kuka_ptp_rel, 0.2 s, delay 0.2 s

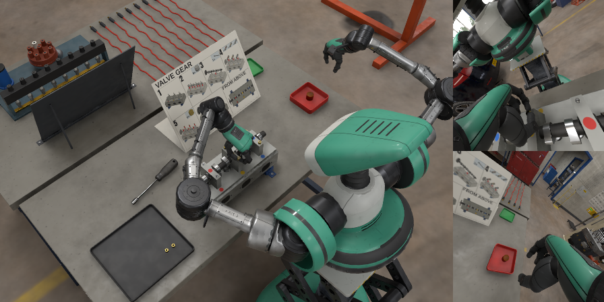R joints 112 87 -78 114 -103 86 -140, 472 -399 250, 0 0 -100, 97 -25 0, 23, tips 15 21 125, 15 73 125, 6 44 74, -10 40 66, -21 39 59. L joints 107 34 -93 88 134 -102 -102, 421 91 154, -1 -1 -100, 94 34 -1, 0, tips 22 -35 106, 21 -56 108, 7 -45 63, -10 -43 56, -22 -41 51. Torso joints 225. Base. Camera -263 698 1404, 47 -38 -80, -65 -76 -2

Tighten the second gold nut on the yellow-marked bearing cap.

R: PTP_REL {A1 -0.16, A2 0.02, A3 -0.14, A4 -0.18, A5 -0.04, A6 -0.25, A7 -0.12}
R: GRIP(22.6)
L: PTP_REL {A1 1.27, A2 2.48, A3 -1.50, A4 2.26, A5 0.61, A6 5.00, A7 5.25}
L: GRIP(5.6)
L: SET_thumb({thumb_x -0.3, thumb_y 2.3, thumb_z 1.2})
L: SET_index({index_x 0.2, index_y -2.4, index_z 0.2})
